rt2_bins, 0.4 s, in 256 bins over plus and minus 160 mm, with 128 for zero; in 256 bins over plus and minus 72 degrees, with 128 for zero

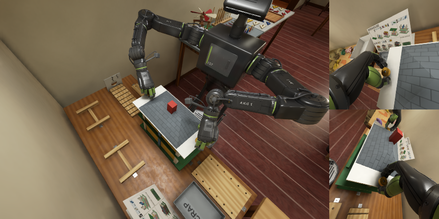R 473 -186 299, 2 0 -100, 34 94 1, 35, tips 15 22 124, 24 72 125, 7 72 125, -10 40 66, -22 39 60. L 509 189 299, 0 0 -100, -85 -53 0, 35, tips 15 -22 124, 24 -72 125, 6 -72 125, -10 -40 66, -21 -39 60. Base. Camera 833 248 939, -43 -38 -82, -69 72 4

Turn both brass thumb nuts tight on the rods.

0 130 127 128 127 129 205 161 128 128 128 128 128 128 128 128 128 128 128 128 128 128 128 128 127 127 128 128 207 161 128 128 128 128 128 128 128 128 128 128 128 128 128 128 128 128 128 128
